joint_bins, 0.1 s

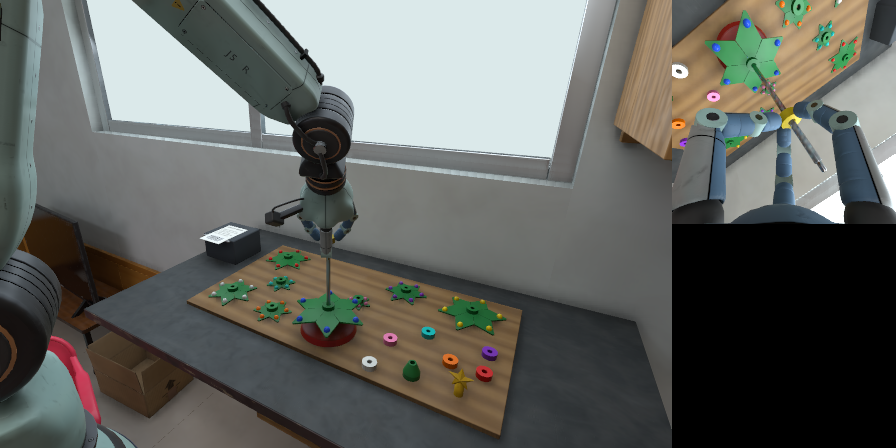R joints 22 1 124 48 41 -95, 427 -50 218, 41 32 -85, 67 53 52, 20, tips 0 -12 132, 18 10 147, -19 11 147. Torso joints 278. Base. Camera -35 -435 482, 73 58 -36, 62 -78 0

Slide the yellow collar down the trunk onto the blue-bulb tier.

127 137 132 143 120 110 9 128 128 128 128 128 128 128 128 128 128 128 128 128
